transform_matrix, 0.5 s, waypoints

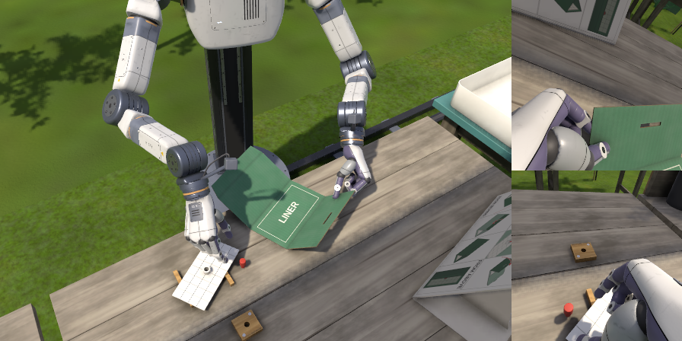R 718 -165 66, 15 39 -91, 94 -35 0, 32, tips 15 14 124, 15 79 126, 6 43 74, -9 40 66, -21 39 60. L 628 148 47, 41 -73 -55, -73 -62 28, 0, tips 16 -41 124, 17 -52 125, 6 -45 63, -10 -43 56, -22 -42 51. Base. Camera 1267 -221 923, -66 15 -74, 23 97 -1
right matrix: 0.320 0.936 0.148 0.718 0.851 -0.352 0.390 -0.165 0.417 0.001 -0.909 0.066; gripper: 0.032; thumb: 0.015 0.014 0.124; index: 0.015 0.079 0.126; middle: 0.006 0.043 0.074; ring: -0.009 0.040 0.066; little: -0.021 0.039 0.060
left matrix: 0.548 -0.729 0.409 0.628 -0.284 -0.623 -0.729 0.148 0.787 0.283 -0.549 0.047; gripper: 0.000; thumb: 0.016 -0.041 0.124; index: 0.017 -0.052 0.125; middle: 0.006 -0.045 0.063; ring: -0.010 -0.043 0.056; little: -0.022 -0.042 0.051
base: 0.000 0.000 0.000

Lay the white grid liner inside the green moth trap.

right matrix: 0.298 0.944 0.138 0.743 0.858 -0.329 0.395 -0.221 0.418 0.001 -0.908 0.064; gripper: 0.033; thumb: 0.015 0.013 0.124; index: 0.015 0.080 0.126
left matrix: 0.546 -0.731 0.410 0.628 -0.288 -0.623 -0.727 0.148 0.786 0.279 -0.551 0.046; thumb: 0.011 -0.065 0.112; index: 0.022 -0.023 0.109; middle: 0.006 -0.044 0.063; little: -0.022 -0.042 0.050
